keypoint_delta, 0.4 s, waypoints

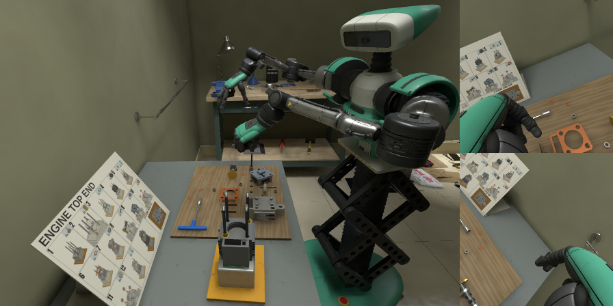R 6 325 1126, 0 100 -1, -95 -1 -30, 96, tips 15 -13 123, 23 104 125, 6 106 125, -10 40 66, -22 39 59. L 40 396 825, 1 95 31, 100 -2 2, 11, tips 15 -28 124, 16 -66 125, 6 -43 74, -10 -40 66, -22 -39 59. Base. Camera 646, -2 44 90, 100 4 0

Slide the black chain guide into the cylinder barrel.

R500500500501499500501499500t500500500i500501500r500500500l501500499 L525514651503505480503505483t500499500i500500500m500500500r500500500l501500499 B500500500
